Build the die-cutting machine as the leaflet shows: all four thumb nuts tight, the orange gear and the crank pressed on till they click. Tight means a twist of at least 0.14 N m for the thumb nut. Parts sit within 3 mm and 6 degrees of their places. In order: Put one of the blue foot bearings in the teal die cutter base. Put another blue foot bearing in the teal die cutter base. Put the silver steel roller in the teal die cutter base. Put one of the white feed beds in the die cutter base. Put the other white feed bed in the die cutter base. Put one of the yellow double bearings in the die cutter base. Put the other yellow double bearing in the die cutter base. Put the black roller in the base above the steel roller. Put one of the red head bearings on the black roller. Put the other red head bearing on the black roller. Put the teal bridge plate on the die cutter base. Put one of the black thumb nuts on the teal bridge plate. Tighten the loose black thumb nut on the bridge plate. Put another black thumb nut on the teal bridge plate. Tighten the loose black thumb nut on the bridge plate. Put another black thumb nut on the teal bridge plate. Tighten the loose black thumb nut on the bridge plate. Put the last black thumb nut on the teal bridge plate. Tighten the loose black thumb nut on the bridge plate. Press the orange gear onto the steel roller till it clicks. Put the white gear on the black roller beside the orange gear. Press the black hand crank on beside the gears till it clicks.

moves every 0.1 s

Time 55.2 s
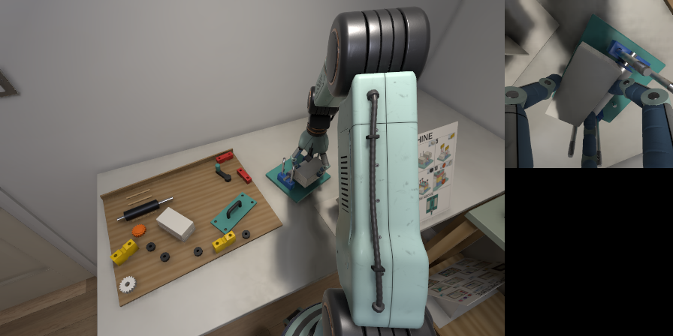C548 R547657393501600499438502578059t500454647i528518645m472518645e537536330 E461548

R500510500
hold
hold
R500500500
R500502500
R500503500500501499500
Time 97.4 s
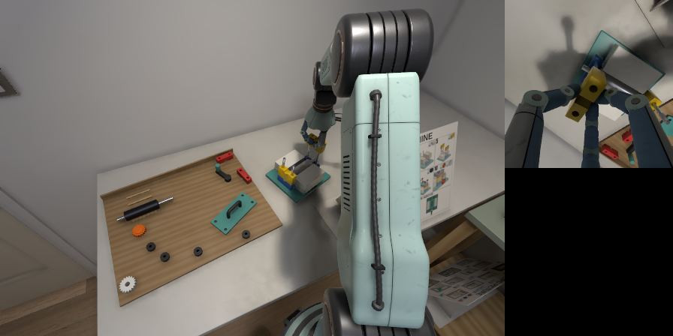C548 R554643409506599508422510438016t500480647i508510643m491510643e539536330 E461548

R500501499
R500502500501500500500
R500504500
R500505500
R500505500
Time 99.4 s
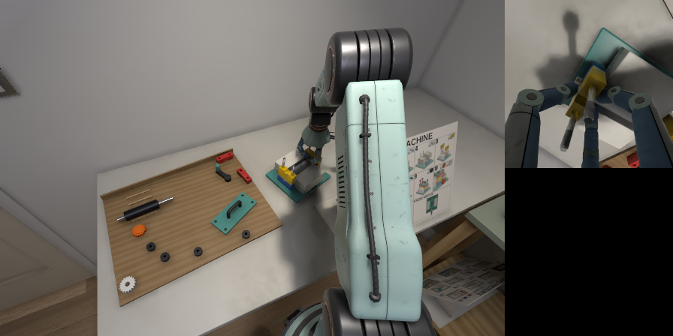C548 R554660409506599509422511438027t500474647i513513643m486513643e539544336 E461548

Rt500497500m490502503
Ri506500502
hold
Ri503500501m499500500
Ri503500501m499500500
Ri504500501
R500499500
R500493500
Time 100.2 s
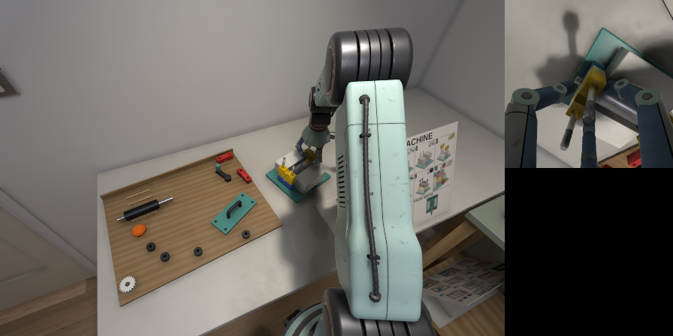C548 R554660409506599509422511438042t500470647i525514646m476515646e539543336 E461548

R500483500i502501501
R500468500i499501500
R499458500500501500500i499500500
R496455499500502501500
R490460497500504501500
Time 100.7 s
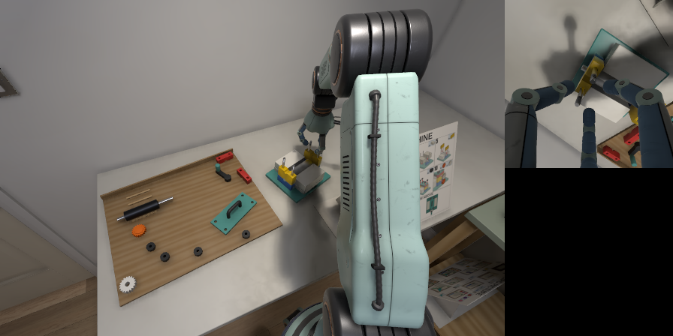C548 R553643409506599510421511439043t500470647i526515647m475515646e538535329 E461548

R476476493500508501500
R462493488499513501500t500494500i505503500m494503500
R454504485499516502500t500490500i508505500m491505500
R451508484500517502500
R450509484500517502500m495503500
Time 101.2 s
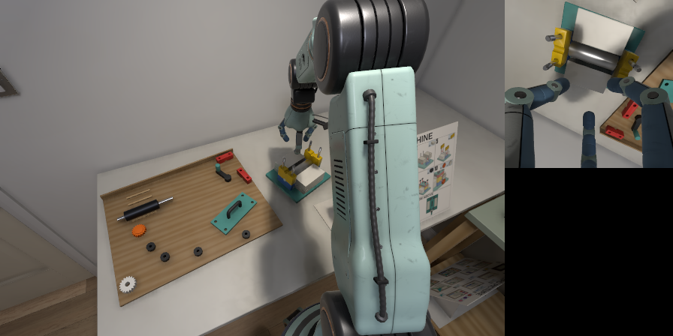C548 R533639402506599508409509460058t500462647i532518647m468518646e530530323 E461548

R449509484500517502500
R449509484500518503500
R449509484500518503500
R450509484500518502500
R450510483499518502500
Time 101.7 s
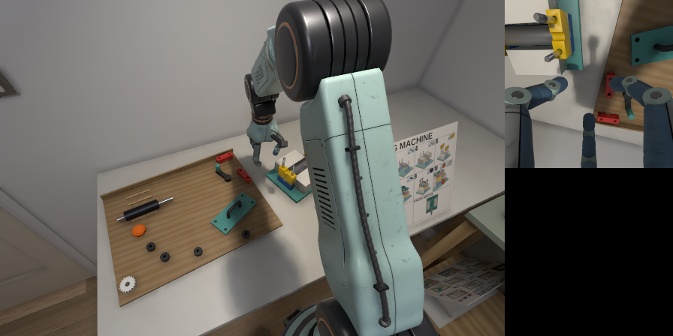C548 R505643394505600507400505492062t500461647i534519647m466520646e518530321 E461548

R450509483499517503500
R449509484500517503500
R449509484500518502500
R450509484500518502500
R450509484499518502500
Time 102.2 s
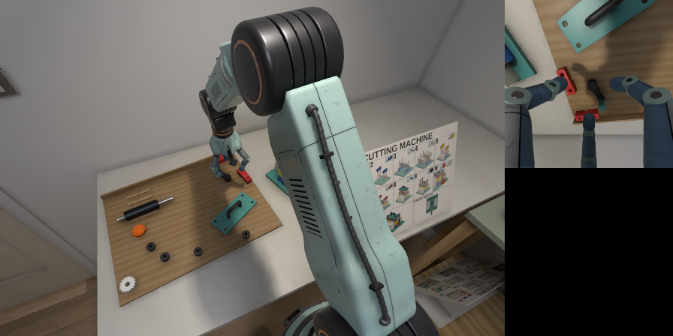C548 R477648385503600505403502525062t500461647i534519647m466520646e507534320 E461548

R449509484499518502500
R450509484500517502500
R449509484500517502500
R449509484499518502500
R449510484499518502500
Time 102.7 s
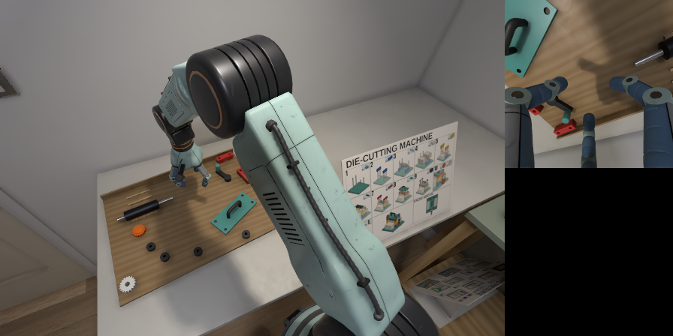C548 R449653376502600503417500556062t500461647i534519647m466520646e493542319 E461548

R450509484500517502500
R450509484500517502500
R449509484499518501500
R450509484499518501500
R453509485500516502500
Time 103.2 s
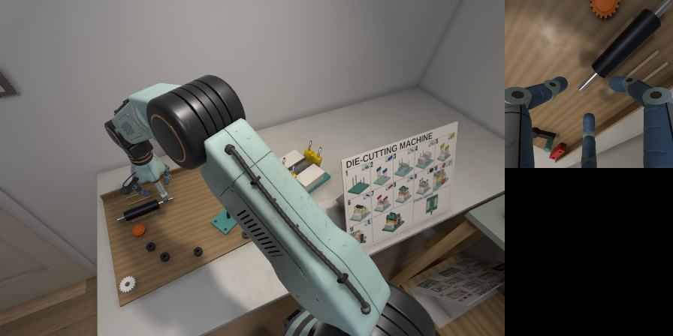C548 R422658367502600501440500580062t500461647i534519647m466520646e479554317 E461548

R460508487500514502500
R471506491500510501500
R481504494500507501500
R491502498
hold
